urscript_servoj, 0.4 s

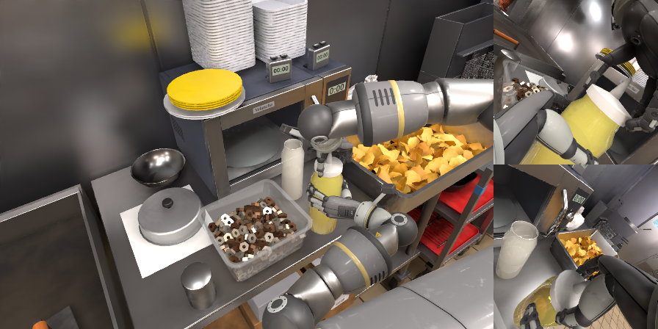R joints 144 37 -123 102 88 -99 125, 613 -235 227, 0 0 -100, 33 -94 0, 61, tips 13 5 105, 17 79 105, 3 79 105, -11 72 102, -23 75 92. L joints 74 -21 -82 75 -31 -107 166, 610 -233 163, 92 -37 -14, -37 -93 0, 74, tips 12 6 104, 18 -80 105, 3 -80 105, -11 -80 102, -24 -77 91. Torso joints 212. Camera 179 210 741, 69 -35 -64, -50 -86 -7
servoj([2.5104, 0.6427, -2.1384, 1.7733, 1.5280, -1.7283, 2.1770]) # right
rq_move(63) # right
set_thumb([0.013, 0.005, 0.105]) # right
set_index([0.017, 0.079, 0.105]) # right
set_middle([0.003, 0.079, 0.105]) # right
set_ring([-0.011, 0.072, 0.102]) # right
set_little([-0.023, 0.075, 0.092]) # right
servoj([1.2891, -0.3641, -1.4232, 1.3142, -0.5433, -1.8637, 2.9024]) # left
rq_move(22) # left
set_thumb([0.012, 0.006, 0.104]) # left
set_index([0.018, -0.080, 0.105]) # left
set_middle([0.003, -0.080, 0.105]) # left
set_ring([-0.011, -0.080, 0.102]) # left
set_little([-0.024, -0.077, 0.091]) # left
set_torso([0.212])

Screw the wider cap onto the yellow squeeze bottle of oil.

servoj([2.4719, 0.5688, -2.1485, 1.6551, 1.6360, -1.8226, 2.3695]) # right
rq_move(109) # right
set_thumb([0.018, 0.041, 0.097]) # right
set_index([0.017, 0.053, 0.103]) # right
set_middle([0.004, 0.070, 0.105]) # right
set_ring([-0.010, 0.071, 0.102]) # right
servoj([1.2833, -0.4003, -1.4167, 1.2545, -0.5564, -1.8923, 2.9151]) # left
rq_move(68) # left
set_thumb([0.016, -0.032, 0.104]) # left
set_index([0.017, -0.056, 0.105]) # left
set_middle([0.004, -0.068, 0.105]) # left
set_ring([-0.011, -0.074, 0.102]) # left
set_torso([0.213])
